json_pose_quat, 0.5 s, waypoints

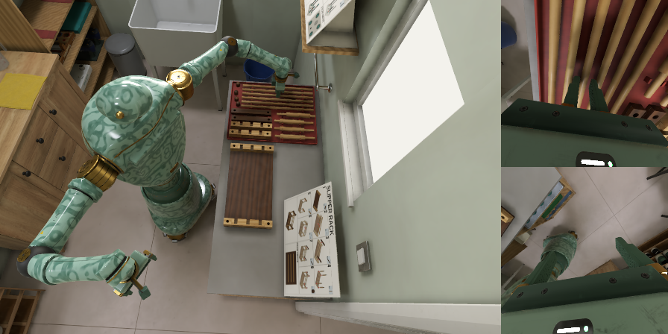R 403 -423 310, 0 0 -100, 0 -100 0, 110. L 345 688 29, 0 0 -100, 47 -88 0, 19. Base. Camera 718 -326 1297, -19 38 -90, 86 51 3
{"right": {"position": [0.403, -0.423, 0.310], "rotation": [0.000, 1.000, 0.000, 0.000], "gripper": 0.110}, "left": {"position": [0.345, 0.688, 0.029], "rotation": [0.000, 0.971, 0.240, -0.002], "gripper": 0.019}, "base": [0.000, 0.000, 0.000]}

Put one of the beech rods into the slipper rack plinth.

{"left": {"position": [0.345, 0.689, 0.018], "rotation": [0.000, 0.971, 0.240, 0.000]}}
